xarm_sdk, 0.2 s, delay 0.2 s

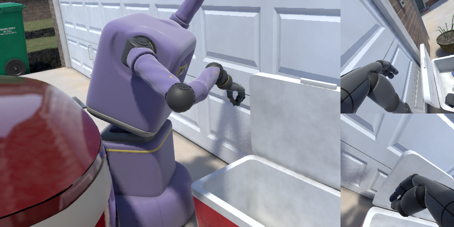R 525 -83 654, 0 17 -99, 84 54 9, 0, tips 17 34 105, 26 43 106, 7 43 106. L 544 2 1130, 0 0 -100, -100 0 0, 83, tips 17 11 104, 26 -92 107, 7 -92 107. Camera 667 -1490 1166, -28 89 -36, 96 26 -9
right.set_servo_cartesian([525.1, -82.6, 654.4, 174.9, -8.1, 123.4])
right.set_gripper_position(0)
right.move_thumb(16.5, 34.4, 104.9)
right.move_index(26.3, 42.9, 106.2)
right.move_middle(7.2, 42.9, 106.2)
left.set_servo_cartesian([543.7, 1.7, 1129.5, 179.9, 0.1, -89.9])
left.set_gripper_position(850)
left.move_thumb(16.8, 10.8, 104.2)
left.move_index(26.3, -91.8, 106.6)
left.move_middle(7.2, -91.8, 106.6)

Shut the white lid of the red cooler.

right.set_servo_cartesian([578.5, -74.3, 737.4, 175.7, -9.1, 114.7])
right.set_gripper_position(4)
right.move_thumb(15.7, 36.0, 103.7)
right.move_index(26.3, 41.8, 105.4)
right.move_middle(7.2, 42.6, 106.3)
left.set_servo_cartesian([543.4, 1.8, 1129.7, 179.9, 0.1, -89.9])
